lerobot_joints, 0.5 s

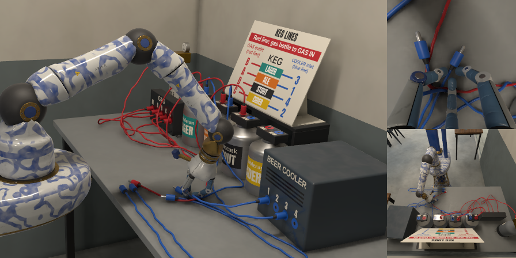R joints -9 62 -25 86 52 60 -66, 546 25 776, -14 37 -92, 92 39 2, 16, tips 0 -17 147, 15 9 147, -11 8 144. Torso joints 544. Base. Camera -122 -1206 1478, 45 83 -33, 89 -46 6
{"j1.pos": -9.4, "j2.pos": 62.1, "j3.pos": -25.4, "j4.pos": 85.5, "j5.pos": 52.0, "j6.pos": 60.5, "j7.pos": -65.6, "grip.pos": 11, "thumb_x.pos": 0.0, "thumb_y.pos": -16.7, "thumb_z.pos": 146.6, "index_x.pos": 14.9, "index_y.pos": 8.7, "index_z.pos": 146.9, "middle_x.pos": -11.0, "middle_y.pos": 8.0, "middle_z.pos": 144.4, "t1.pos": 544.0, "forward.pos": 0.0, "left.pos": 0.0, "turn_left.pos": 0.0}

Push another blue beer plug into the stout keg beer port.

{"j1.pos": -9.2, "j2.pos": 62.9, "j3.pos": -25.1, "j4.pos": 85.0, "j5.pos": 52.1, "j6.pos": 60.8, "j7.pos": -65.5, "grip.pos": 0, "thumb_x.pos": 0.0, "thumb_y.pos": -8.1, "thumb_z.pos": 146.9, "index_x.pos": 5.9, "index_y.pos": 3.5, "index_z.pos": 147.2, "middle_x.pos": -7.7, "middle_y.pos": 4.3, "middle_z.pos": 147.2, "t1.pos": 543.5, "forward.pos": 0.0, "left.pos": -0.2, "turn_left.pos": 0.0}
